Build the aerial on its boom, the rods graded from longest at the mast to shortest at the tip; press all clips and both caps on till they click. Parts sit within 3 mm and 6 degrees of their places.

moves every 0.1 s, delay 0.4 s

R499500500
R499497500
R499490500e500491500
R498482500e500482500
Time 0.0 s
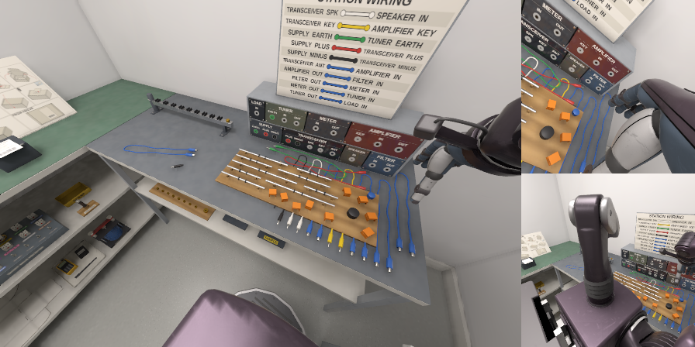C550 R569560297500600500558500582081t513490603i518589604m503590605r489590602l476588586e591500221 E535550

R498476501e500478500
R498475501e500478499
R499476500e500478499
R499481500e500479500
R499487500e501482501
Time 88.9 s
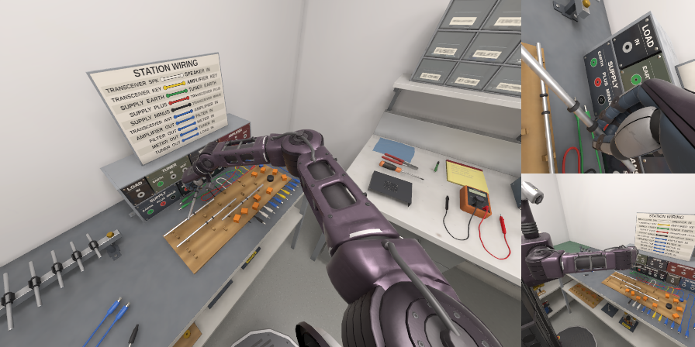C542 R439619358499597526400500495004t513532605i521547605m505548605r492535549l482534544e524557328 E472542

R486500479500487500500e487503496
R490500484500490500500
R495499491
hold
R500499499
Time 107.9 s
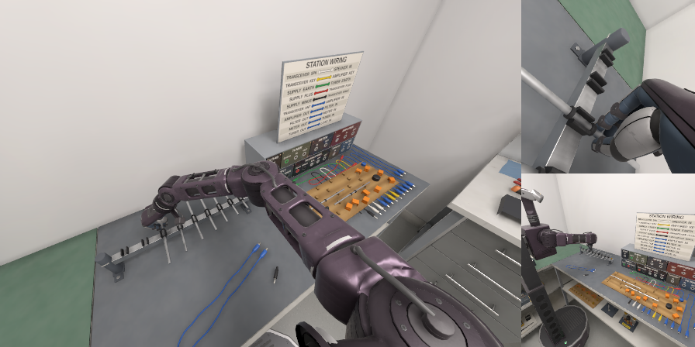C542 R414634330491597522407500462005t512529605i521545606m505548605r491535548l482534544e501573320 E472542

Ri500507499r500499503l500499504
R500498499i500500499r500500502
R500490499t500501500r500500502l500500502
R501480499
R507471502500502500500i500499500r500500502l500500501
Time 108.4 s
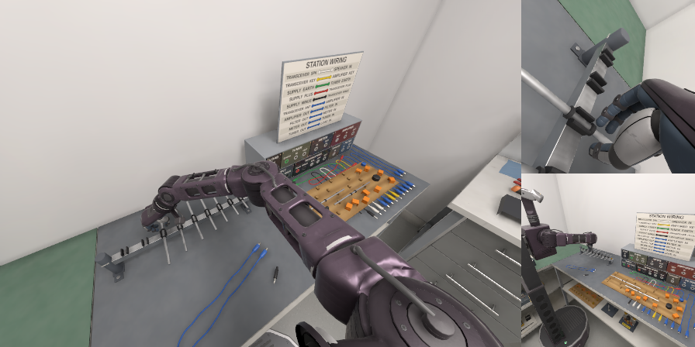C542 R414634330491597522407500462019t513524604i520556606m505554605r492534551l482533546e501572320 E472542

R516469506500504500500t500499500i500501500m500501500r500500502l500500501
R532477514500508500500i500501500
R547488521500511500500m500501500e546482515
R554495523500513500500
R556498523501515500500
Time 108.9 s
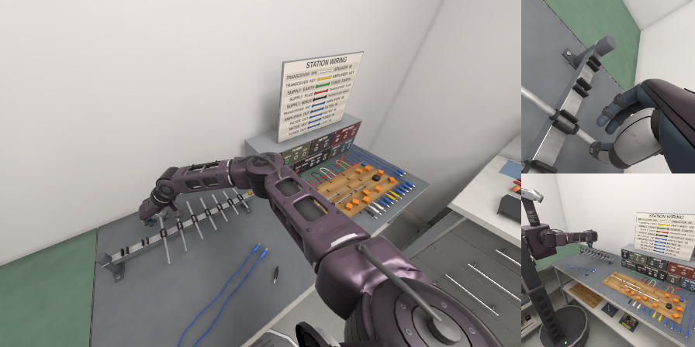C542 R416625331491597522407500464017t513525604i520554605m505554605r492534554l482533549e504568322 E472542

R555500522501515500500
R556500522501516500500
R557500522500517499500e550496496
R556500522500517499500e547495493
R555499522501517499500e545498490
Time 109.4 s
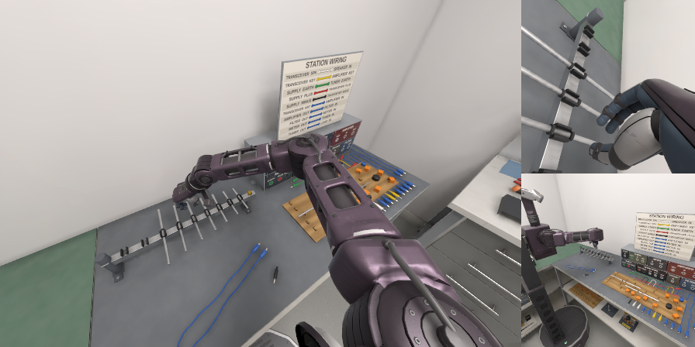C542 R442620343496597525401500486019t513524604i520555605m505555605r492534555l482533550e527560328 E472542

R554499523501517499500e542500488
R555500524501518499500e540499486
R554500524501518500500e536500485
R553499526501518500500e532498485
R553499526501518499500
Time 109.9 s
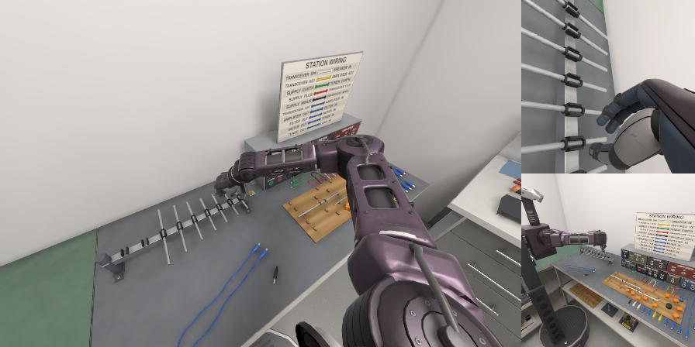C542 R473621355504596526402500518019t513524604i520555605m505555605r492534555l482533550e553559326 E472542

R554499527501518499500
R553499527501517499500
R553500528500516499500
R553500528500515499500
R552499526501515499500e511497492
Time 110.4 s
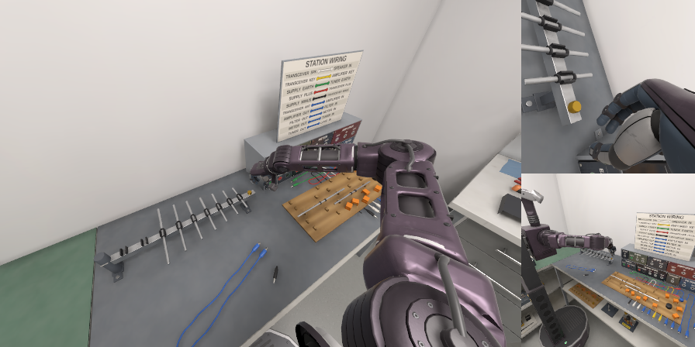C542 R503619370513596524413499549019t513524604i520555605m505555605r492534555l482533550e572557318 E472542

R550499524501514499500
R547499522501513499500
R541499519501511499500
R534499516501508499500
R529499513501507499500
